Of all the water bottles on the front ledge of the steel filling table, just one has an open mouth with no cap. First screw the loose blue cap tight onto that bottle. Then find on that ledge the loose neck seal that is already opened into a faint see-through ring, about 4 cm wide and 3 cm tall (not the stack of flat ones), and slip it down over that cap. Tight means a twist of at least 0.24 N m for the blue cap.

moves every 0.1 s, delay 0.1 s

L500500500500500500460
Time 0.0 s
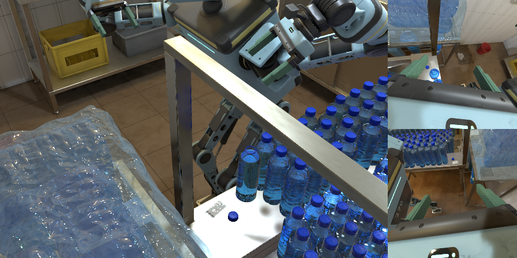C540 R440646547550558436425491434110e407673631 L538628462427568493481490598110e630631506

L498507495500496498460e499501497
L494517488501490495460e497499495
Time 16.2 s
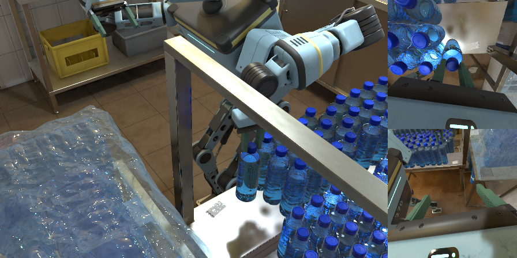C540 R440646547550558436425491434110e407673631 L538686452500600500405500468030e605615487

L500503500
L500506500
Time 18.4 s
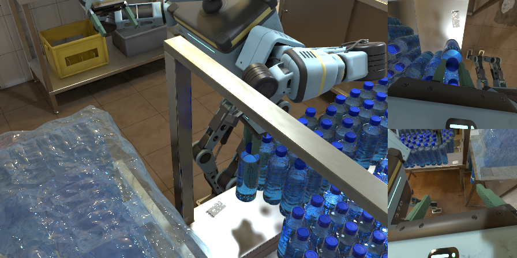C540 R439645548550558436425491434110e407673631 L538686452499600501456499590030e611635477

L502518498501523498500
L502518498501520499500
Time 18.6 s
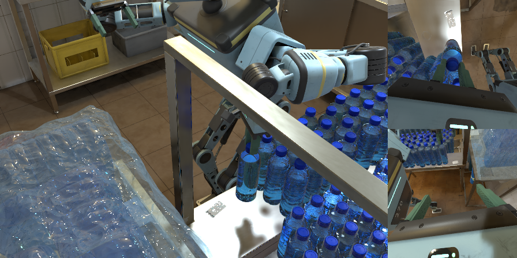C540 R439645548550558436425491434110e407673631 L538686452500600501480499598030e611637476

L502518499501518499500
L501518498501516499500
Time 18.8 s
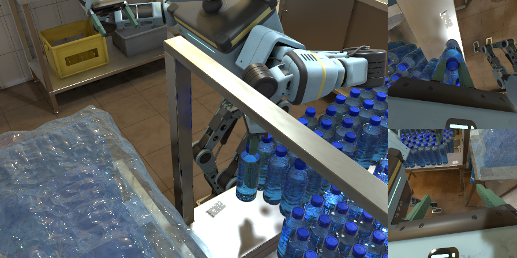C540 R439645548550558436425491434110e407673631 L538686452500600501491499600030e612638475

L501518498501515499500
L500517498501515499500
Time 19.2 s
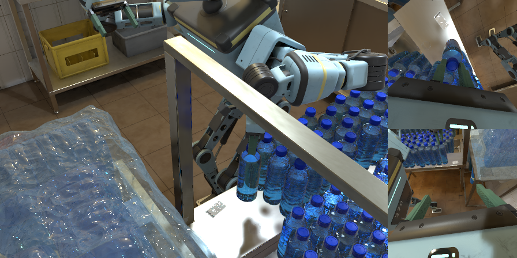C540 R440645548550558436425491434110e407673631 L539686452500600501514499599030e612640474

hold
L499501499501501499500
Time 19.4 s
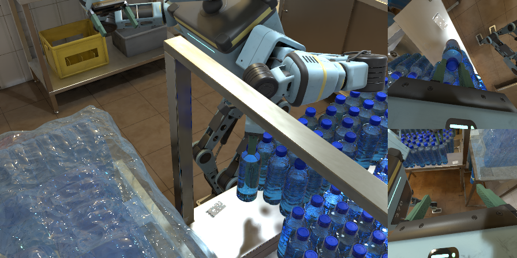C540 R440645548550558436425491434110e407673631 L539686452500600501517499598030e612640474

L499500501
L499500501
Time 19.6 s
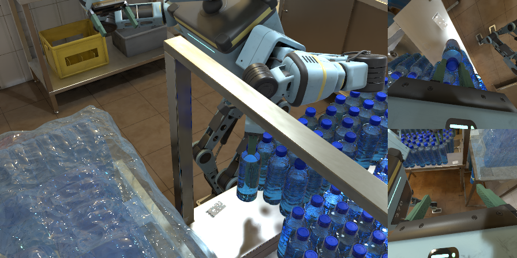C540 R440646547550558436425491434110e407673631 L539686452500600501518499598030e611640474

hold
hold
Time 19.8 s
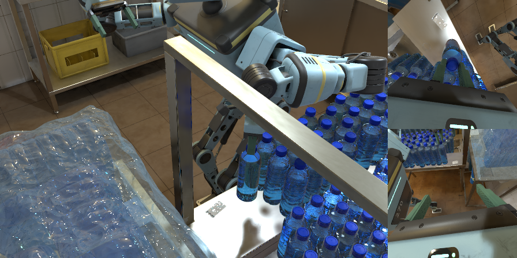C540 R440645547550559436425491434110e407673631 L538686452501600502518498598030e611640474

hold
L500500500501500500523
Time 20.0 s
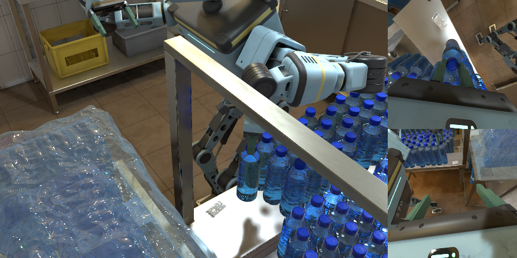C540 R440645547550558436425491434110e407673631 L538686452501600501518499598030e611640474

hold
hold
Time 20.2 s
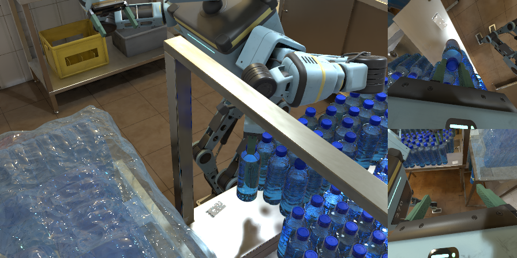C540 R440645547550558436425491434110e407673631 L538686452501600501518499598030e611640474

hold
hold
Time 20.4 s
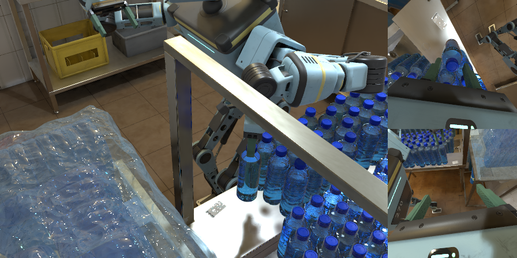C540 R440645547550558436425491434110e407673631 L538686452501600502518498598052e611640474

hold
L500500500500499500500
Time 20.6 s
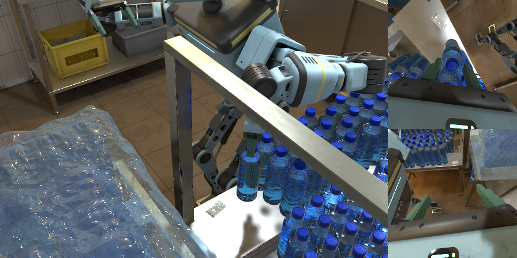C540 R440645547550558436425491434110e407673631 L538686452501600502518498598053e611640474

L500496500500493500500
L500491500500486500500
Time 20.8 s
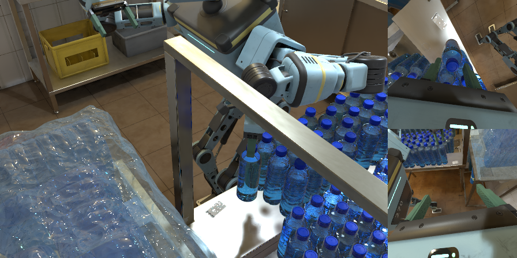C540 R440645547550558436425491434110e407673631 L538686452501600502518498598053e611640474

L500487499500478500500
L500485497499471500500
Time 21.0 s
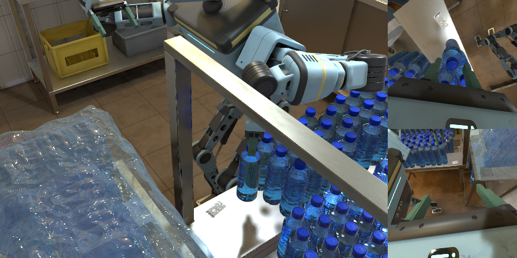C540 R440645547550558436425491434110e407673631 L538684452500600502508498600053e611639474

L500486495497465500500
L500489493496462501500
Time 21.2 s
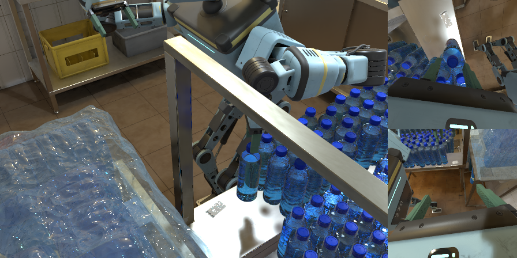C540 R440645547550558436425491434110e407673631 L538681451500600501487499599053e611635476

L500494491495461501500
L500497490495460500500
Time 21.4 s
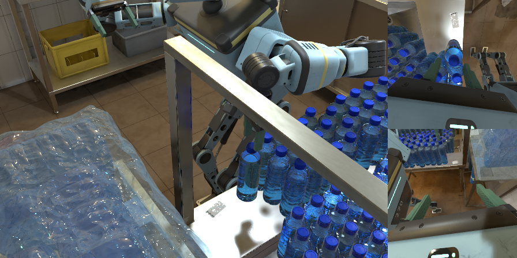C540 R440645547550558436425491434110e407673631 L538678450500600498460502592053e610631478

L500500489494461500500
L501501487493461500500
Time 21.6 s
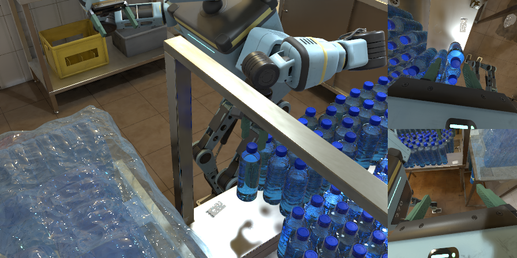C540 R440645547550558436425491434110e407673631 L539678448501600494435505576053e609626481

L502504484491461499500
L502506482490461499500
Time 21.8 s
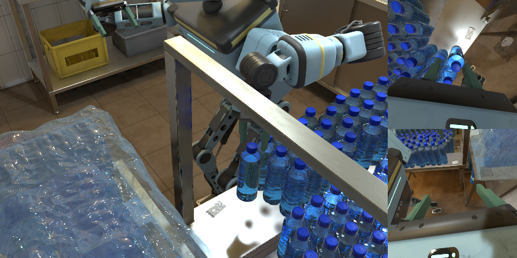C540 R440645547550558436425491434110e407673631 L539678445504599490416509554053e607621483

L502508481489462498500
L502508481489462498500e478486498
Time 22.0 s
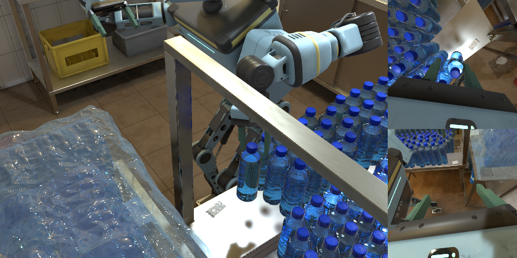C540 R440645547550558436425491434110e407673631 L539679441509598485404513527053e603616484

L502508481489462498500e479493493
L503508482489462498500e480499489
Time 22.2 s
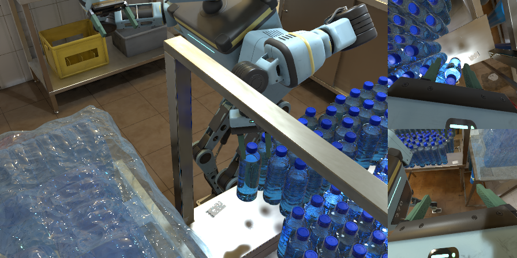C540 R440645547550559436425491434110e407673631 L540681438514597481401516505053e598613484

L503508482489462498500e478500487
L503508483489462498500e478502485
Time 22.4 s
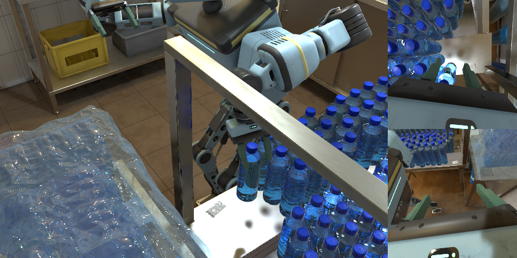C540 R440646547550559436425491434110e407673631 L540683433524595478406516469053e593613481

L503509483488461498500e477504485
L503511484489462498500
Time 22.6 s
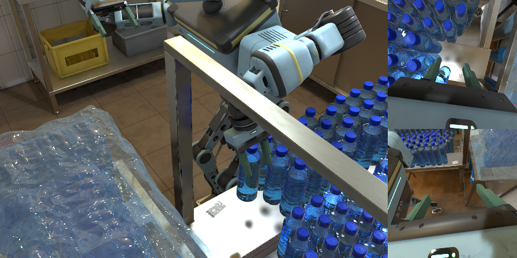C540 R440645547550559436425491434110e407673631 L541684430530593478415515449053e589613478

L503515484489462498500e475508484
L502521485489464498500e476513481
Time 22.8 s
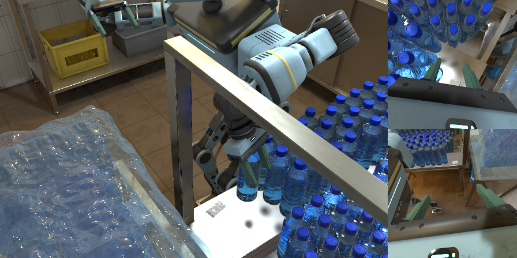C540 R440646547550559436425491434110e407673631 L542687426539590481439510421053e583614475

L502537488492473499500
L501549492495483499500
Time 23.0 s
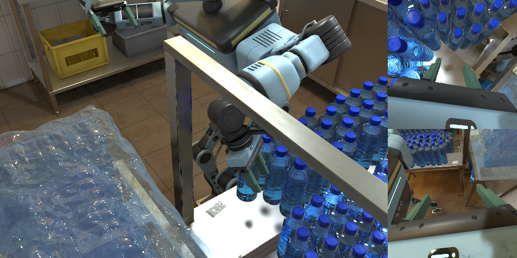C540 R440645547550558436425491434110e407673631 L542691423546588485463504407053e578616471

L501552497498492500500
L500549499499498500500
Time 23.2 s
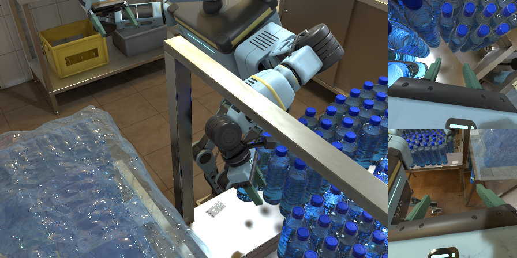C540 R440646547550559436425491434110e407673631 L543701421549587488476500403053e573620467

L500542500
L500535500
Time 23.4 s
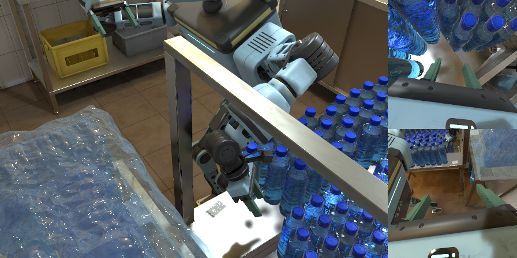C540 R440646547550559436425491434110e407673631 L543712421549586489478500402053e571624464

L499529501
L499522500
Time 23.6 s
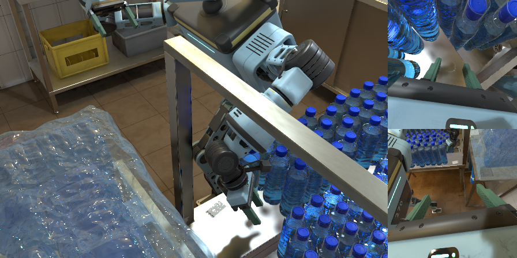C540 R440645547550559436425491434110e407673631 L543720421549586488478500402053e569627462

L500512500
hold
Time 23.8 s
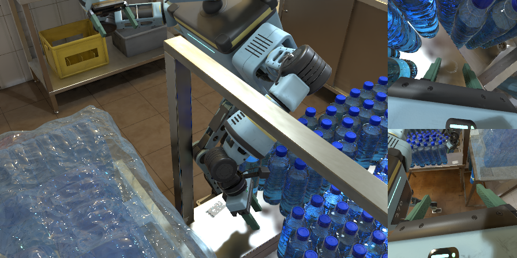C540 R440646547550559436425491434110e407673631 L543725421549586488478499403053e567630460

hold
hold
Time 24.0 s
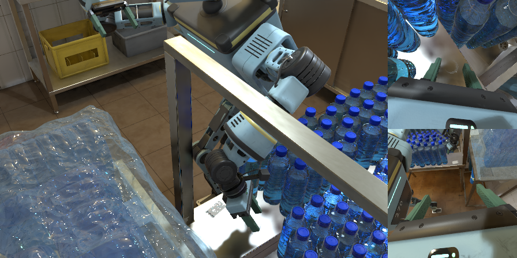C540 R440645547550558436425491434110e407673631 L543726421549586488478499403053e567630460

L500509500
L500518500
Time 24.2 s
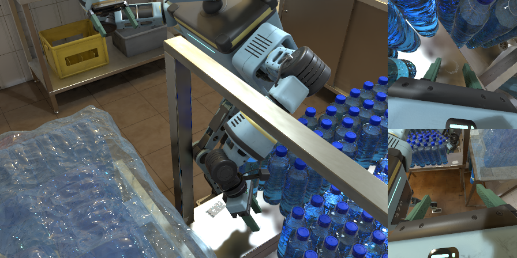C540 R440645547550558436425491434110e407673631 L543726421549587488478499403053e567630460

L500519500
L499514499
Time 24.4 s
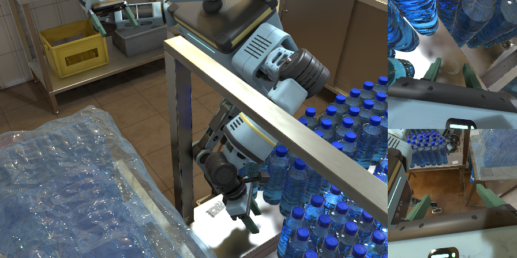C540 R440646547550558436425491434110e407673631 L543730421549587488478499403053e566632459

L499508499
L500503500
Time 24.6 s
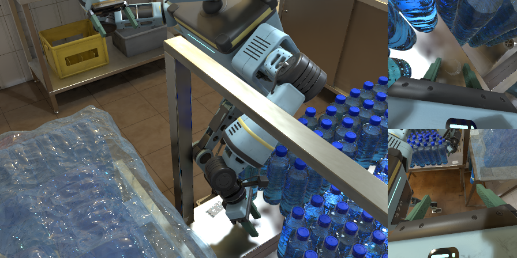C540 R440646547550558436425491434110e407673631 L543733421549587488478499403053e564633458

hold
hold
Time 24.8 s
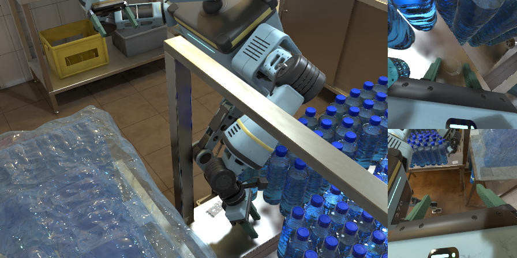C540 R440646547550558436425491434110e407673631 L543734421549587488478499403053e564634458

L501500500500500500481
hold
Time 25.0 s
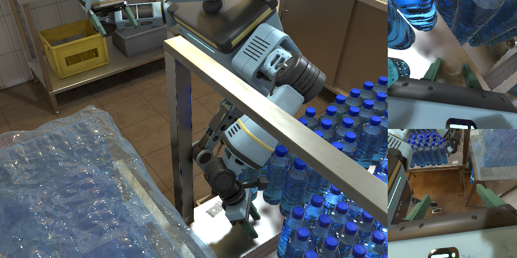C540 R440645547550558436425491434110e407673631 L543734421549587488478499403052e564634458

L500500500
hold
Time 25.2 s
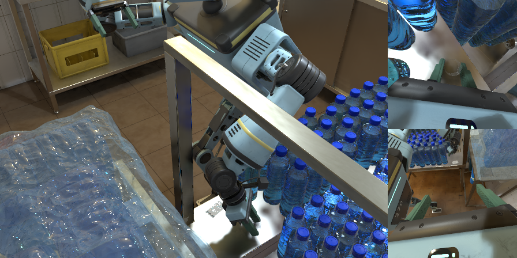C540 R440645547550558436425491434110e407673631 L543734421549587488478499403036e564634458

L500498500
L500488500500500500497
L500475500500500500497
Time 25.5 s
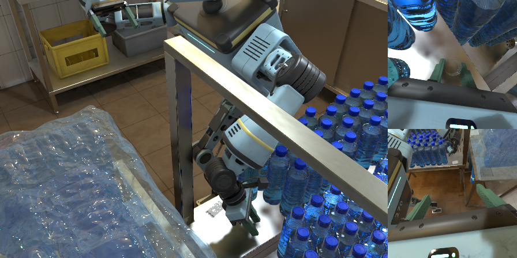C540 R440646547550558436425491434110e407673631 L543733421549587488478499403036e564634458

L500461500e515484509
L500451501
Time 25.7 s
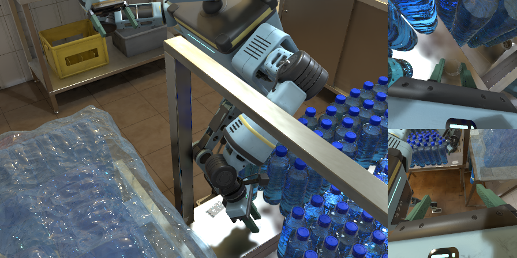C540 R440646547550558436425491434110e407673631 L543728421549587488478499403036e566631459

L500446501
L500445500500502500500
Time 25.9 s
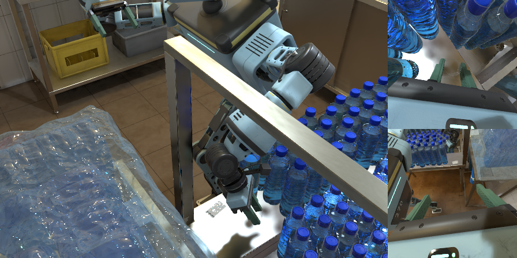C540 R440646547550558436425491434110e407673631 L543718421548587488477499403036e570627462

L500444499500508500500
L500444499500514499500
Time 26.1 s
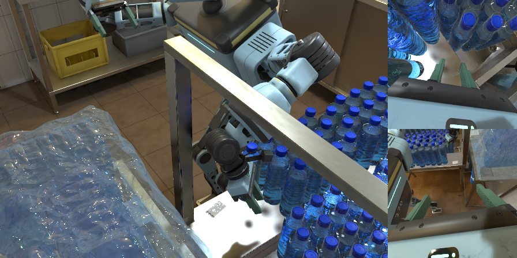C540 R440645547550558436425491434110e407673631 L543709421548587488477499403036e573622466

L500444498500519499500
L499445499500525499500
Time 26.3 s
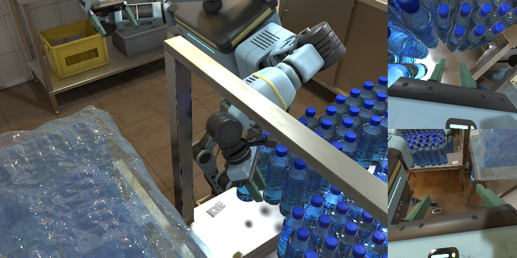C540 R440646547550558436425491434110e407673631 L543694420546587483467499406036e577617470

L498450506500532499500
L497458516500539500500
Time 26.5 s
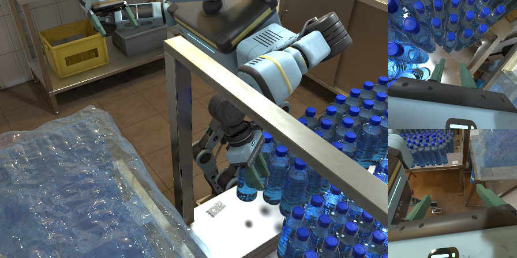C540 R439646547550558436425491434110e407673631 L542682420543587474450499413036e581613475

L496475530500544500500
L496491542500548500500
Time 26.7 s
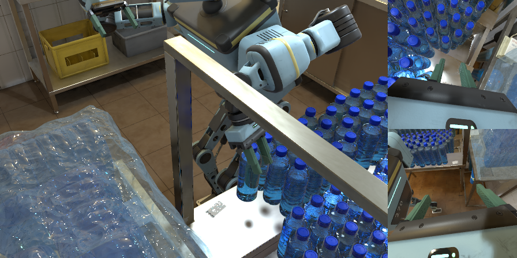C540 R439646547550558436425491434110e407673631 L542673423534587464428499431036e590611480

L495499545500546499500
L494502543500543499500
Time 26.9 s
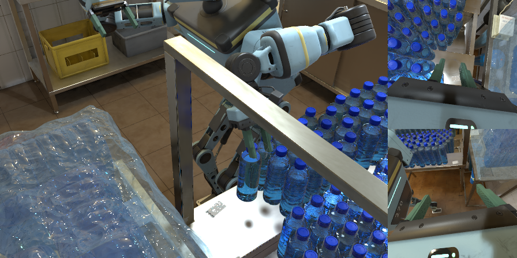C540 R440646547550558436425491434110e407673631 L541670429524587456413499452036e602615485

L495507537500537500500
L496513529500530500500
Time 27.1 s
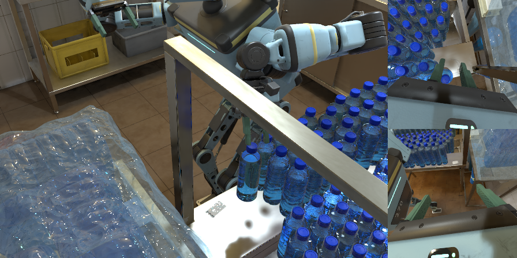C540 R440645547550558436425491434110e407673631 L539671441504586450400500491036e612620488

L497517518500520500500
L498518509501511500500
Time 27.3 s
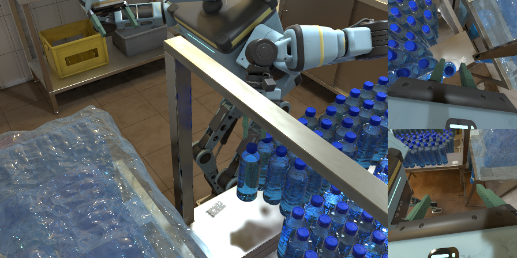C540 R440645547550558436425491434110e407673631 L538673448492586450401499515036e618627490

L499512503501505499500
hold
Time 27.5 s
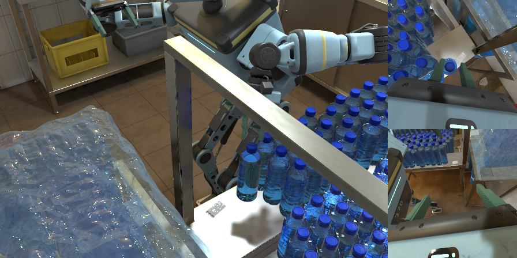C540 R440645547550558436425491434110e407673631 L538677450487586451403499524036e621630490

hold
hold
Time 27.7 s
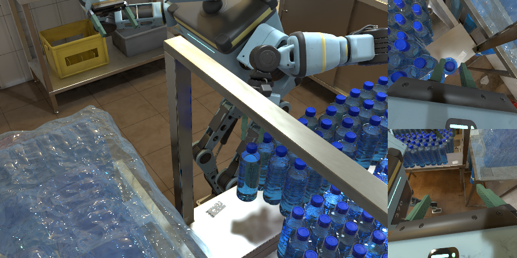C540 R440646547550558436425491434110e407673631 L538678450487587452403500525036e621630490

L501502500
L502505500
L502507500
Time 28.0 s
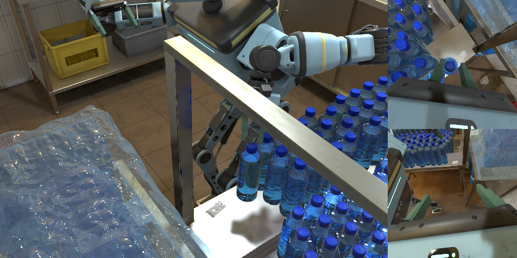C540 R440646547550558436425491434110e407673631 L538678450487587452403500525036e621630490

L501508500
L500509500
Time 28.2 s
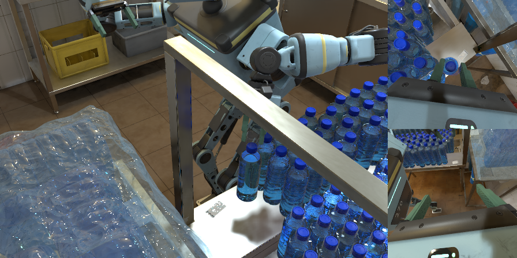C540 R440646547550558436425491434110e407673631 L538680450487587452403500525036e621630491

L500509500
L500511500
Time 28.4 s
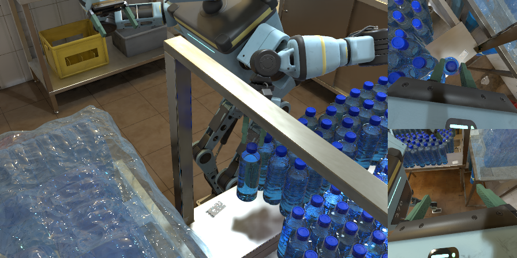C540 R440646547550558436425491434110e407673631 L538682450487587452403500525036e621631490

L500512500
L500511500
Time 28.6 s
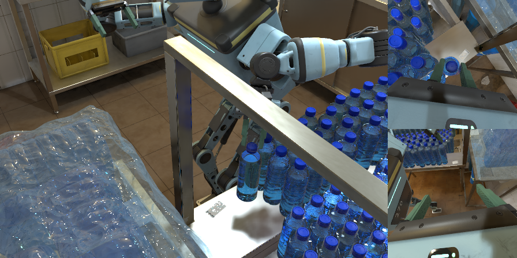C540 R440646547550558436425491434110e407673631 L538684450488587452403500525036e621631490

L500509500
L500506500
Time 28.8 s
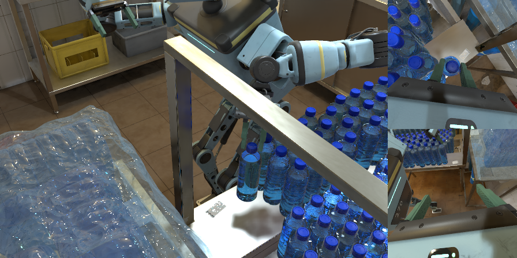C540 R440646547550558436425491434110e407673631 L538686450487587452403500525036e621632490

hold
hold
